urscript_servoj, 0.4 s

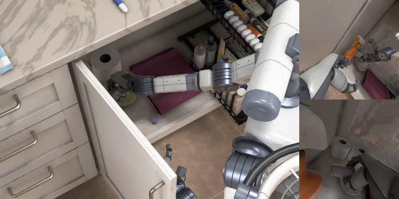R joints 33 3 -30 44 -23 -41 82, 599 -143 72, 26 13 -96, 81 -56 14, 32, tips 15 23 124, 24 71 126, 7 69 125, -10 43 56, -22 42 51. L joints -13 21 -35 84 20 17 71, 367 13 115, 34 -90 -28, -93 -36 -1, 66, tips 15 -6 125, 21 -87 125, 4 -87 125, -12 -88 122, -28 -90 109. Torso joints 54. Camera 41 672 1585, 24 -47 -85, -91 -42 -2
servoj([0.5818, 0.0588, -0.5182, 0.7649, -0.4058, -0.7144, 1.4271]) # right
rq_move(169) # right
set_thumb([0.015, 0.023, 0.124]) # right
set_index([0.024, 0.071, 0.126]) # right
set_middle([0.007, 0.069, 0.125]) # right
set_ring([-0.010, 0.043, 0.056]) # right
set_little([-0.022, 0.042, 0.051]) # right
servoj([-0.2310, 0.3730, -0.6028, 1.4646, 0.3550, 0.2889, 1.2431]) # left
rq_move(79) # left
set_thumb([0.015, -0.006, 0.125]) # left
set_index([0.021, -0.087, 0.125]) # left
set_middle([0.004, -0.087, 0.125]) # left
set_ring([-0.012, -0.088, 0.122]) # left
set_little([-0.028, -0.090, 0.109]) # left
set_torso([0.054])

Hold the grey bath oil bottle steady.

servoj([0.5810, 0.0594, -0.5182, 0.7666, -0.4060, -0.7146, 1.4276]) # right
rq_move(208) # right
set_thumb([0.017, 0.049, 0.116]) # right
set_index([0.022, 0.056, 0.122]) # right
set_middle([0.006, 0.056, 0.121]) # right
set_ring([-0.011, 0.043, 0.056]) # right
rq_move(78) # left
set_index([0.021, -0.088, 0.125]) # left
set_middle([0.004, -0.087, 0.124]) # left
